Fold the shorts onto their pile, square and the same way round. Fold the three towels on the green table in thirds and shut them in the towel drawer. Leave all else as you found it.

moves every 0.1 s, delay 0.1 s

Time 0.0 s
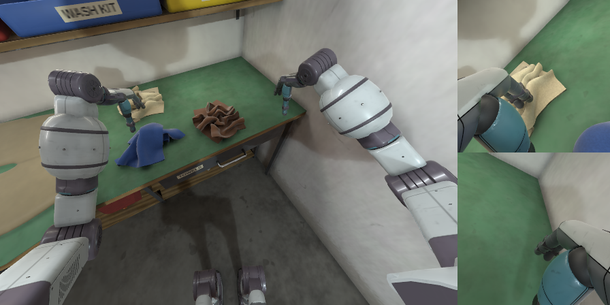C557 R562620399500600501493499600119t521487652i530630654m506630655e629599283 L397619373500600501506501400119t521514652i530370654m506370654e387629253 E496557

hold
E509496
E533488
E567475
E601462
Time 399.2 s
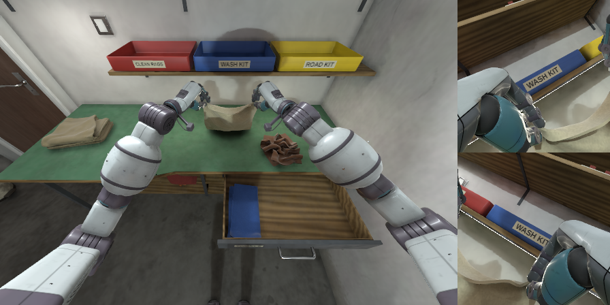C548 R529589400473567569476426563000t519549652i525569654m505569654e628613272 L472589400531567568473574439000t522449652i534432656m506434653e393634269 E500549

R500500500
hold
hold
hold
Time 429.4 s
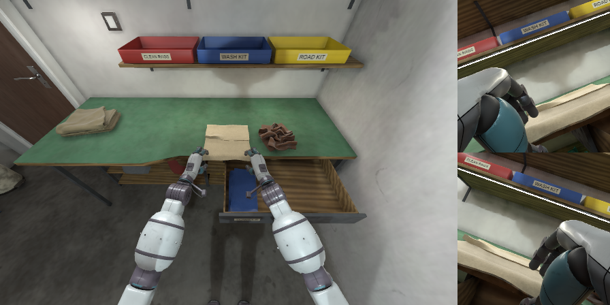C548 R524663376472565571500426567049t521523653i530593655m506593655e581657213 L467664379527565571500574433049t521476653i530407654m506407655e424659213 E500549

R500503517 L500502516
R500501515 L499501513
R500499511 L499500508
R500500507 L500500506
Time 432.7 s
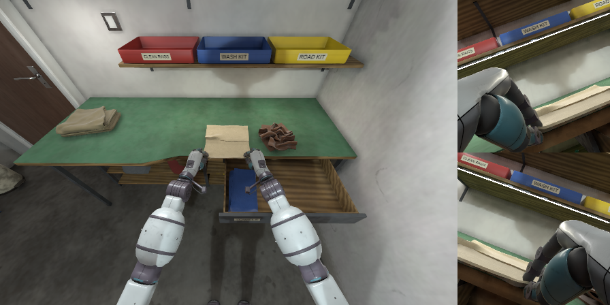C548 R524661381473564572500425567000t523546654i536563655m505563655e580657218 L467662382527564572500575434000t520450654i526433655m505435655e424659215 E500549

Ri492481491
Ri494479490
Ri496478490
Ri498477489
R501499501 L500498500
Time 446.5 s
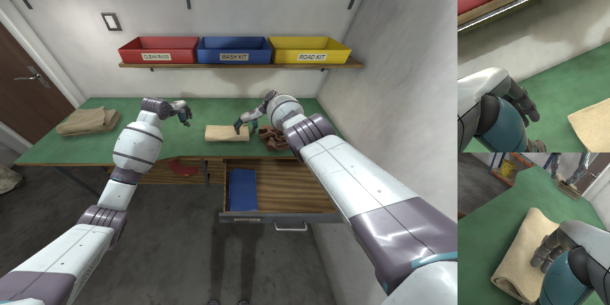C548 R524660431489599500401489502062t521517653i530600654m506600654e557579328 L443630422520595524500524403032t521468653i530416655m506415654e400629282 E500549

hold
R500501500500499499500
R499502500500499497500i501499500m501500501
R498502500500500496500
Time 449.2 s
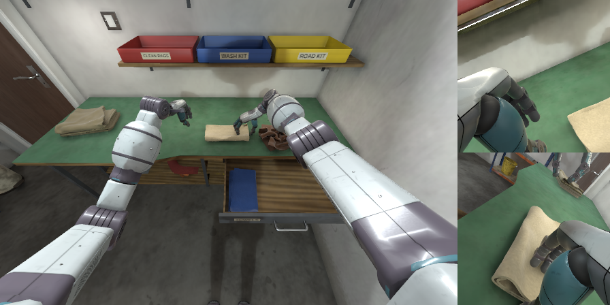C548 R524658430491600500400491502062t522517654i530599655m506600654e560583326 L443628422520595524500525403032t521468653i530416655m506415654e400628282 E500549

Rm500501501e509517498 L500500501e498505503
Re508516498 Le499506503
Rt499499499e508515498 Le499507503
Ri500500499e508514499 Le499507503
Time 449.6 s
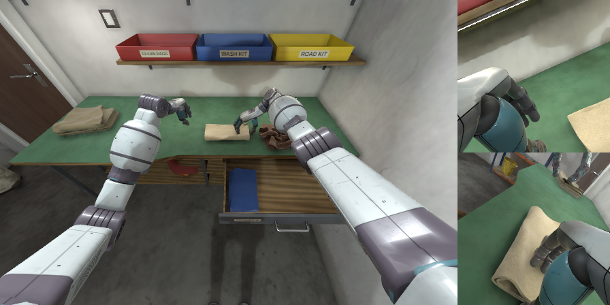C548 R524655428491600500400491502062t522517654i530599655m506599655e565586324 L443625420520595524500524403032t521468653i530416655m506415654e400628282 E500549

Rt499498499e507514499 Le498507503
Re506513499 Le498507503
Re505512500 Le499506504
Re505511500 Le499506504
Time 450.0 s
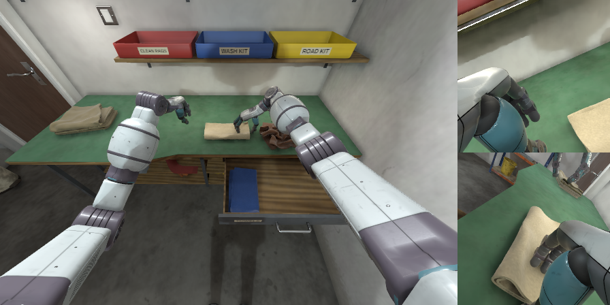C548 R524652427490600501400490502063t521516653i530599654m506599655e568589321 L443622418520595524500524403032t521468653i530416655m506415654e399627281 E500549

Rm500502500e504510500 Le499506503
Rt500500501i499501501e504510501 Le499506503
Re503509501
Rm500503501e503508501 Le498505503
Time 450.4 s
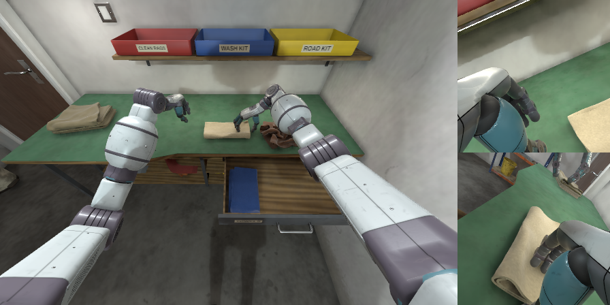C548 R524649425490600501400490502063t521516653i530599654m506599654e570590320 L443618417520595524500525403032t521468653i530416655m506415654e399626281 E500549

hold
Ri500501500e502506501 Le500505501
hold
Re502507501 L500503500e500506501
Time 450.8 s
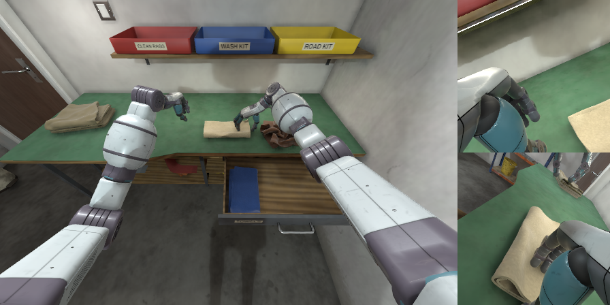C548 R524646424491600501400491502063t521516654i529600655m506600655e572590319 L443616416520595524500525403032t521468653i530416655m506415654e399625282 E500549

R500504500t501500500 Le499503502
hold
Ri501500500m500501500
hold
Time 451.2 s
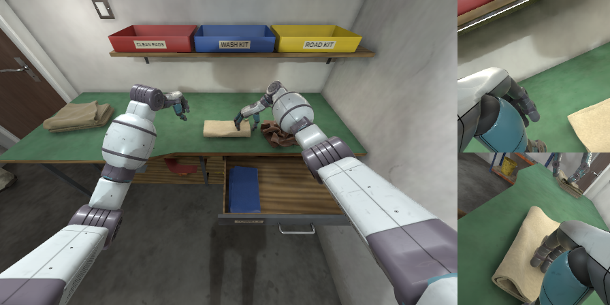C548 R524645424491600501400491502063t521516653i529600655m506600655e573591318 L443614415520595524500525403032t521468653i530416655m506415654e398625282 E500549

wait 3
Rt501501499
R500505499i500499499
hold
Rt501501500
Ri500499500
hold
R500504500499499500500t501502501m500500501
Ri500499501
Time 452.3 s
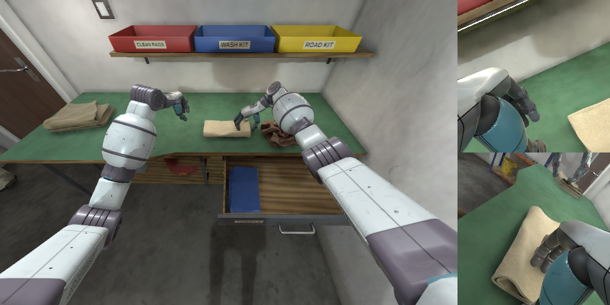C548 R524645424490600501400490502063t521516653i530600654m506600654e573591318 L443615415520595524500524403032t521468653i530416655m506415654e398625282 E500549

Rt501502501
hold
R499505499t500503500i500497500m500497500
R498505499t500506500i500494500m500493500
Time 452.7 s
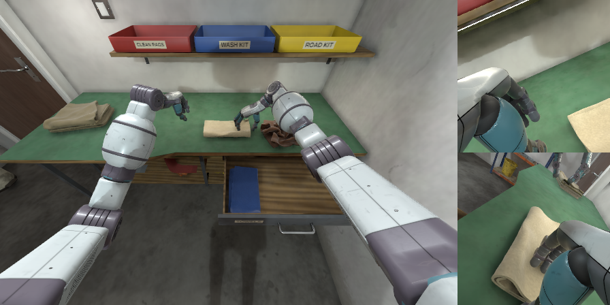C548 R524645424490600500400490501063t521516654i530599655m506600655e572590319 L443615416520595524500524403032t521468653i530416655m506415654e398625282 E500549

R497505499500500501500t500510500i500491500m500490500
R497504500t500512500i500489500m500488500
R498505500499500501500t500512499i500488499m500487499
R498505500499500501500t500511499i500493499m500498499
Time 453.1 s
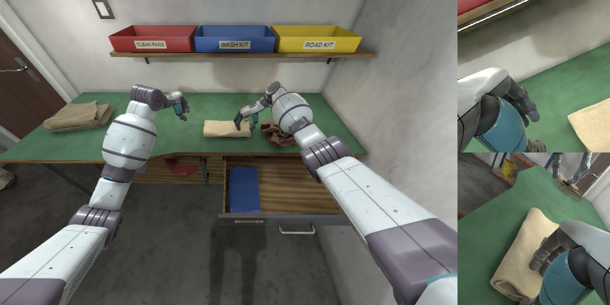C548 R523645424489599501401489501046t521524654i530591655m506591655e572591319 L443615415520595524500524403032t521468653i530416655m506415654e399625282 E500549

R499504500500500501500t500504499i500493499
R499504500500500501500t500502500i500495500
R499504500t500502500
R498504500500500501500
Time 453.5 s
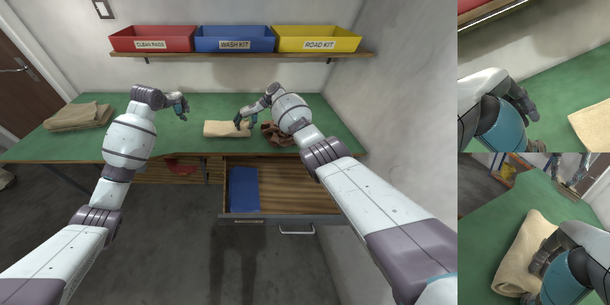C548 R521645424487599500401487501037t521530653i530586655m506589654e571591319 L443615415520595524500524403032t521468653i530416655m506415654e398625282 E500549

R497505500i500496499m500499500
R497505499499500502500t501515496i500488497m500495499
R497505499t502527492i500481494m500491498
Rt503527492i500482495m500492498
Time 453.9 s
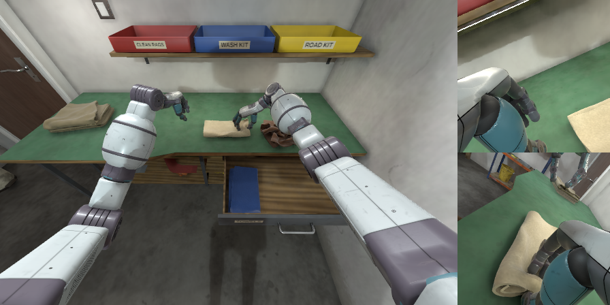C548 R520645424485599500401485501025t522537652i530581654m506585653e570591319 L443615415520595524500524403032t521468653i530416655m506415654e398625282 E500549

Rt501516495m500494499
R502503500t500507499i500490498
Rt500503500i499492499m500498501
Rt499500501i500494499m500499501
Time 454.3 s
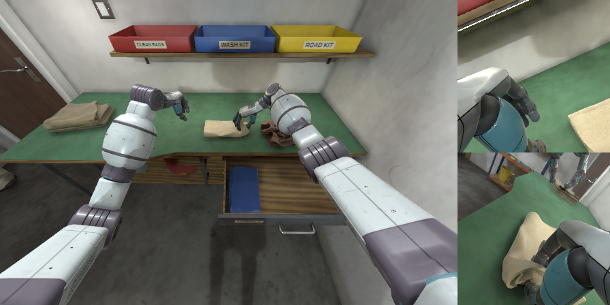C548 R520645424484599500401484501011t523547650i530577654m506580652e570591319 L443615416520595524500525403032t521468653i530416655m506415654e398625282 E500549

R501504500t499498501i500495499
Rt499497501i500496499
Rt499497501i500497500m500500501
Rt499497501i500498500
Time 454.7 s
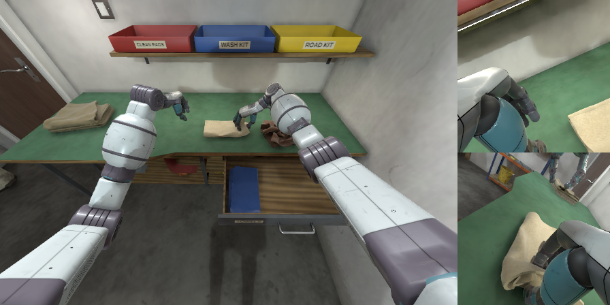C548 R520645424484599500401484501015t523543652i530576654m506580653e570591319 L443615416520595524500525403032t521468653i530416655m506415654e398625282 E500549

Rt499497501i500499500m500501501
hold
hold
hold
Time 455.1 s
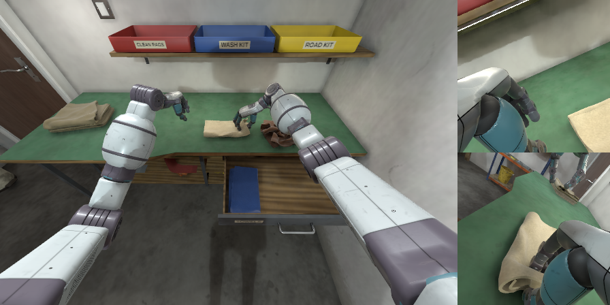C548 R520645424484599500401484501019t522539653i530576654m506580654e570591319 L443615415520595524500524403032t521468653i530416655m506415654e398625282 E500549

Rt500501500i500498500
R500504500500500500500t501510497i500493498m500497499
R500504500500500501500t502521493i499485495m500493498
R500505500500500502500t503531488i499479492m500490497
R500504500500500502500
R500504500500500502500
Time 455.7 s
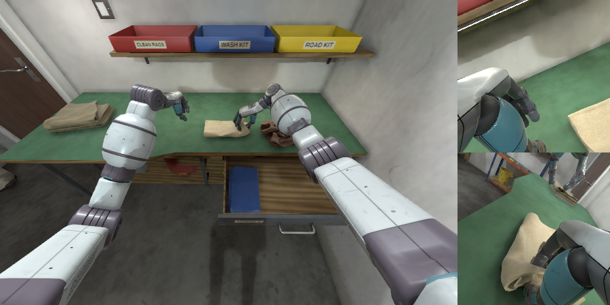C548 R519645424482598500402482501008t522547651i530574654m506577653e570592319 L443615416520595524500524403032t521468653i530416655m506415654e399625282 E500549

R500505500500500502500i500480492m501492497
R499504500500500502500t503525490i500479492
hold
R499504500499500501500m500492497
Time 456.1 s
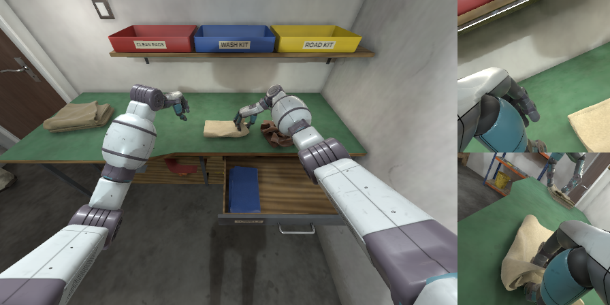C548 R519645424479598501402479501006t523548651i531573654m506576653e570592318 L443615416520595524500525403032t521468653i530416655m506415654e398625282 E500549

Ri498479492
R499504500500500500500t502526489m500491497
hold
R499503500i499479492
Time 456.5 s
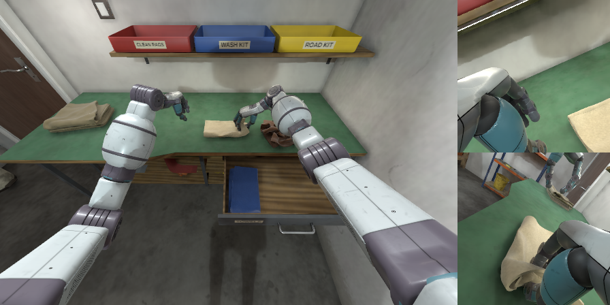C548 R519645424478597500403478501006t523547651i530573654m506575653e570592318 L443615416520595524500525403032t521468653i530416655m506415654e398625282 E500549

hold
Ri499478491
Rt502527489
hold
R499504501
Rm501491497
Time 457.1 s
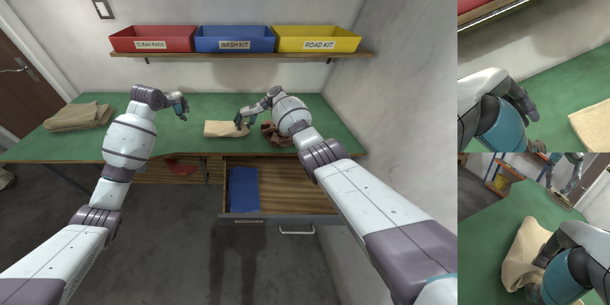C548 R519645424478597500403478501006t522547651i528572654m506575653e570592318 L443615416520595524500525403032t521468653i530416655m506415654e398625282 E500549

hold
R499502501
R499498501m500491496
R498493501
R497487500
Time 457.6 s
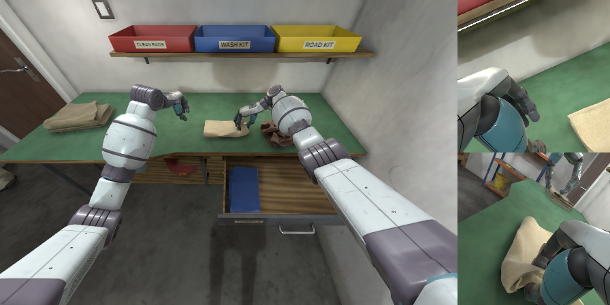C548 R519644424478598500402478501006t522547651i528572654m506574654e570592318 L443615415520595524500524403032t521468653i530416655m506415654e398625282 E500549

R496483500t503528488
R497482500500500501500
R497482500500500503500
R496482500500500503500
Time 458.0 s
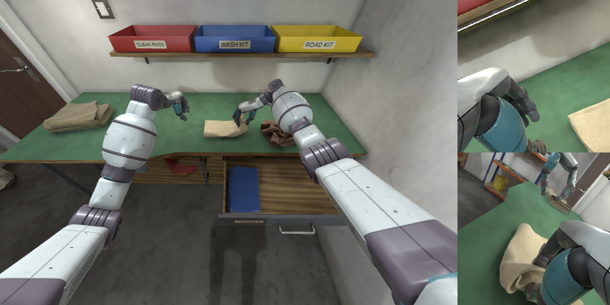C548 R517637424477597501403477501005t522547651i528573654m505574653e571592318 L443615415520595524500524403032t521468653i530416655m506415654e398625282 E500549

R495484500499500503500i501477491
R495485500
R496488500500500502500
R497491500
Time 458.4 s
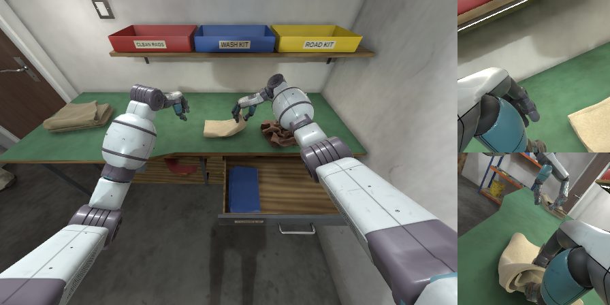C548 R515630423474597500404474501005t522547651i528573654m505574653e571591318 L443615415520595524500524403032t521468653i530416655m506415654e398625281 E500549

R498496500
R499498500
hold
hold
hold
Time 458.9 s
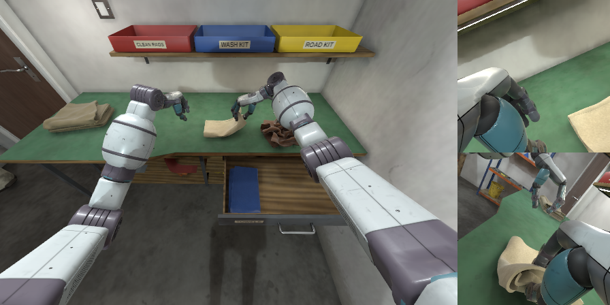C548 R514628423473596500404473501005t522547651i528573655m505574653e571591318 L443615415520595524500524403032t521468653i530416655m506415654e398625281 E500549

R496493500500501501500
R491484500500503501500
R486475499500504501500
R484471499500504501500
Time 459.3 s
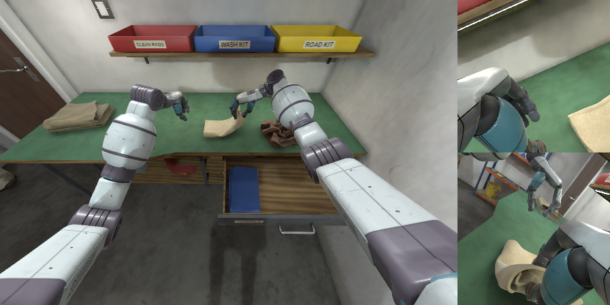C548 R512624423472596501404472504005t521547651i528573655m505574653e571592318 L443615415520595524500524403032t521468653i530416655m506415654e398625281 E500549

R484469498500504501500
R486470498500504501500
R489472498500504501500
R493473498500505501500e507500499
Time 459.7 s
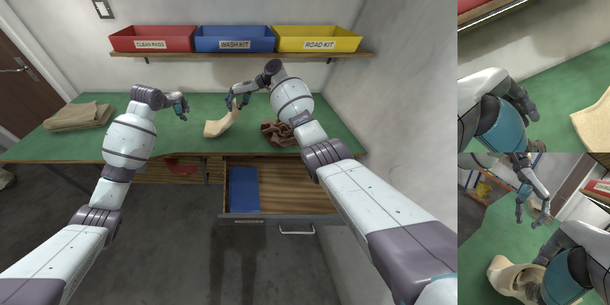C548 R505611423471596503405471510005t521547651i528572655m505574653e572592318 L443615415520595524500524403032t521468653i530416655m506415654e398625282 E500549

R497473497500507501500e512503497
R500474495500509501500e513506495
R500474494500510501500
R501474492500511500500
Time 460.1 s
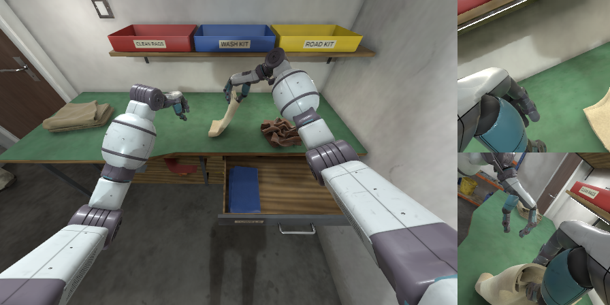C548 R504600421471596506407471521005t520547651i528572654m505574654e575593317 L443614415520595524500524403032t521468653i530416655m506415654e398625281 E500549

R501475491500511500500
R502476490500511500500
R503478490500511501500
R502481488500511501500
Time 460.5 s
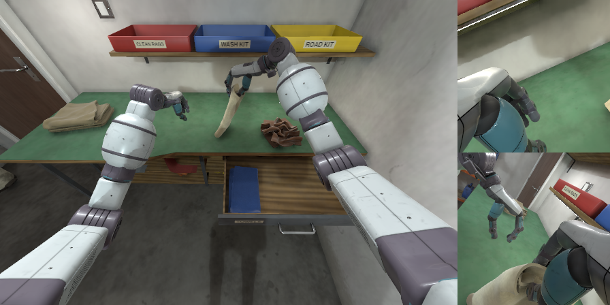C548 R505589418473596511411471536005t519547651i528572654m505574654e581595314 L443615415520595524500524403032t521468653i530416655m506415654e398625281 E500549

R503486488500511500500
R503490488500511500500
R504492488500511500500m501490496
R505494487499511500500
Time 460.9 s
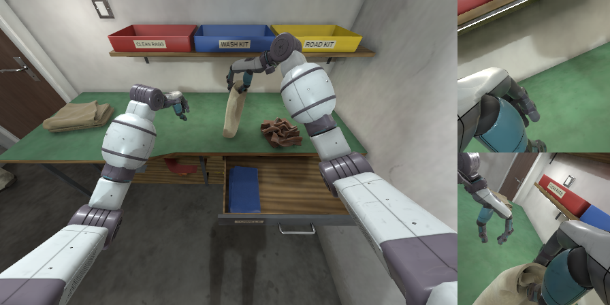C548 R506583413475596515419471550005t518548651i528571654m505574654e586599310 L443615415520595524500524403032t521468653i530416655m506415654e398625282 E500549

R507495485499511500500
R508495484499511499500
R511496483499511499500
R512495483500511499500i501478491
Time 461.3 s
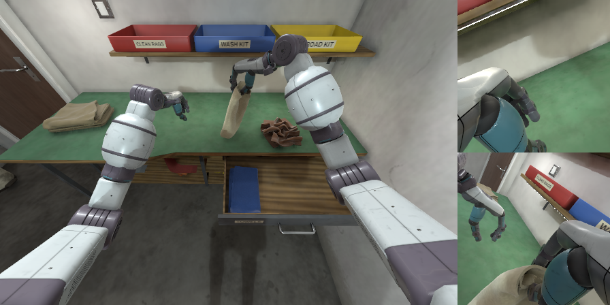C548 R509581407478596518428472563005t518547651i528571654m506574654e591602306 L443615415520595524500524403032t521468653i530416655m506415654e398625281 E500549

R512497482499511499500
R513497482499511499500
R514497482499511500500t508529489
R515498482499511500500t508529488
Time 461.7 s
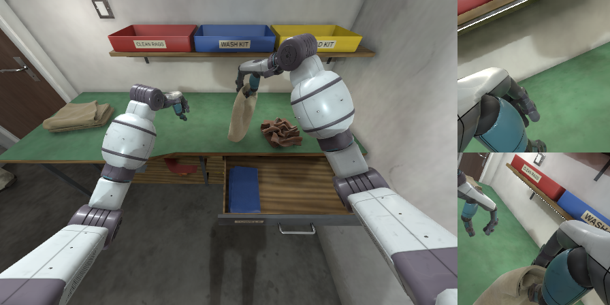C548 R515580399482596521439473575005t517547651i528570654m506574654e597605301 L443615415520595524500524403032t521468653i530416655m506415654e398625281 E500549

R516498482499511499500
R516500482499511499500i501478491m500489496
R517501481499511499500
R519501480498511499500
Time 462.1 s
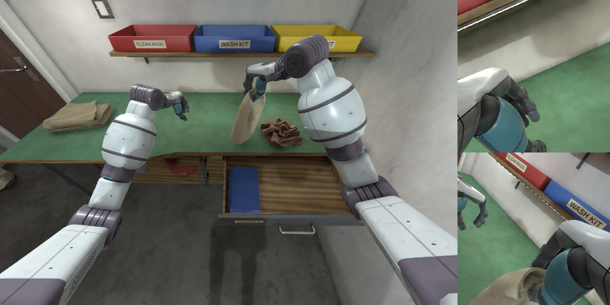C548 R522579391486596523452473584004t516547651i528570654m506574654e602608296 L443615415520595524500524403032t521468653i530416655m506415654e398625281 E500549

R522502479498511499500t509530488
R525503479498510499500i501478491m501489495
R526506479498510499500
R528506479498511499500
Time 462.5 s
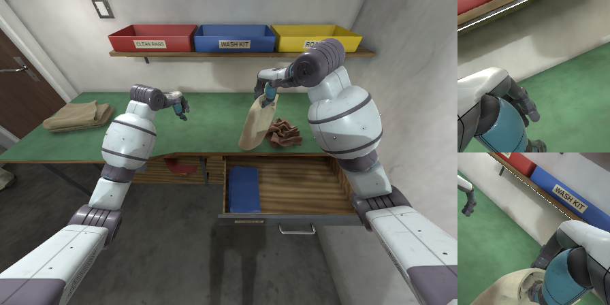C548 R532581383490597523466475591004t515547652i527569654m505574654e608611290 L443615415520595524500524403032t521468653i530416655m506415654e398625281 E500549

R528507480498511499500t510531487
R528507482498510498500m501488495
R527509486498510498500
R527509489498510499500
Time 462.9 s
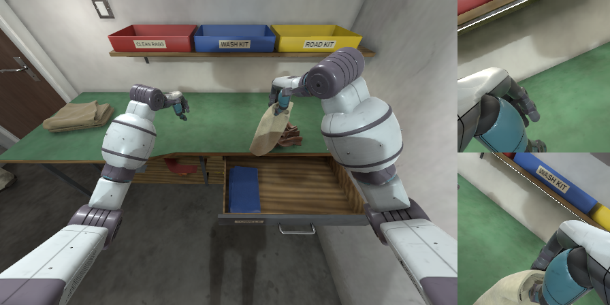C548 R544584374495597522480477595004t515547652i527569654m506574654e615613281 L443615415520595524500524403032t521468653i530416655m506415654e398625282 E500549

R526512492498509500500
R525514494499507500500
R524518495500506499500
R524520495500506499500
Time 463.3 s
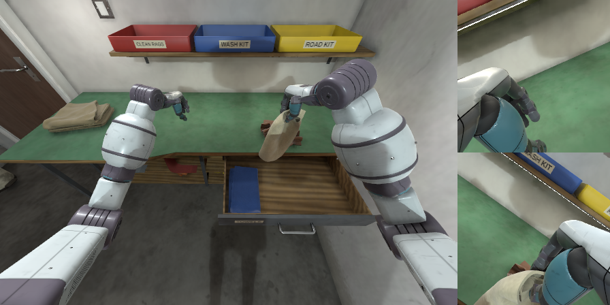C548 R555589371497598521492479597004t514547652i527568654m506574654e621615273 L443615415520595524500524403032t521468653i530416655m506415654e398625281 E500549

R521521496499505499500
R518520497500505500500i502479491
R514515499500504500500
R510511499500503499500
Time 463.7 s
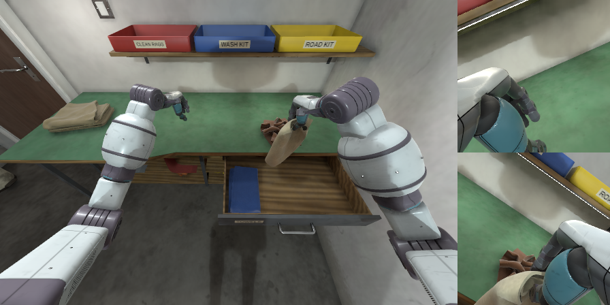C548 R564598369499598521499479598004t514547651i527568654m506574654e626618264 L443615415520595524500524403032t521468653i530416655m506415654e398625281 E500549

R505505500
hold
hold
hold
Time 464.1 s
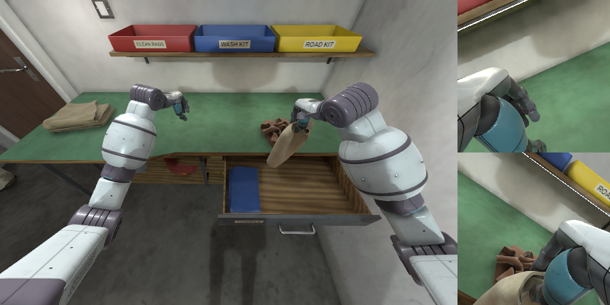C548 R566600369500598521500479598004t514547651i527568654m506574654e627619261 L443615415520595524500524403032t521468653i530416655m506415654e398625282 E500549

R500500500
hold
hold
R502503506
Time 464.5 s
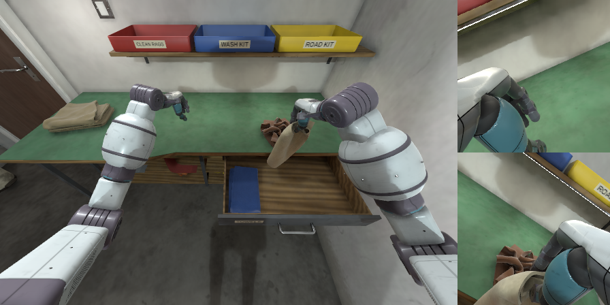C548 R566600370500598521500479598004t514547651i527568654m506574654e627619261 L443615415520595524500524403032t521468653i530416655m506415654e398625282 E500549

R503506513501500500500
R505511518
R505515519502500500500
R505519515503501500500
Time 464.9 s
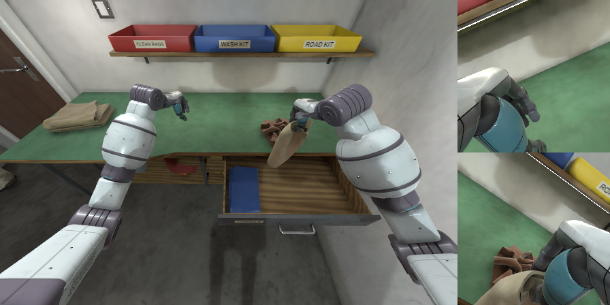C548 R567603375500598521500479598004t514547651i527568654m506574654e626619261 L443615415520595524500524403032t521468653i530416655m506415654e398625282 E500549

R503521509
R502524504502500500500
R502525502502500500500
R501523498502500500500
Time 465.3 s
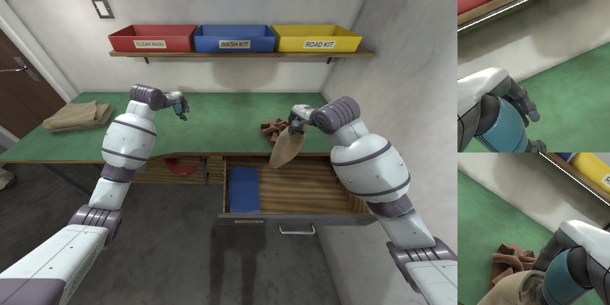C548 R569612379500597524500476597004t514547651i527568654m506574654e625622258 L443615415520595524500524403032t521468653i530416655m506415654e398625282 E500549

R500517494
R500512486
R499510478
R499509472
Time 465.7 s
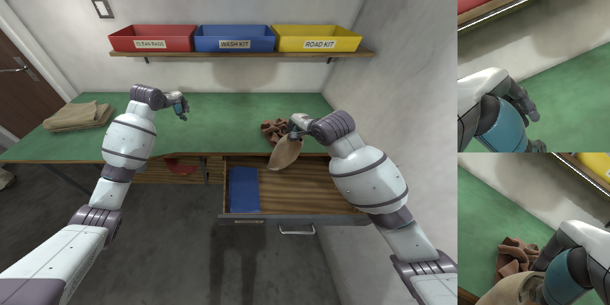C548 R569619375500597526500474597004t514547651i527568654m506574655e626625251 L443615415520595524500524403032t521468653i530416655m506415654e398625281 E500549

R499509470
R499510472
R499511475499500500500
R498513477
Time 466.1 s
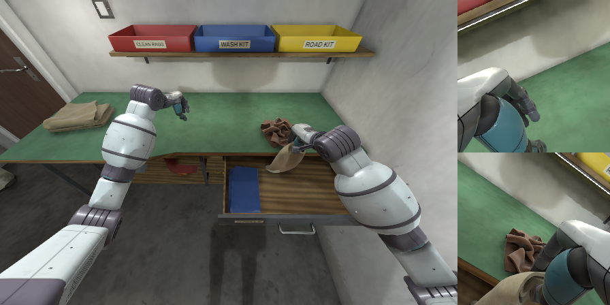C548 R568623363500597526500474597004t514547651i527568654m506574655e629627239 L443614415520595524500524403032t521468653i530416655m506415654e398625282 E500549

R498514479498500500500e507499480
R499515479
R499515479498500500500
R499516479
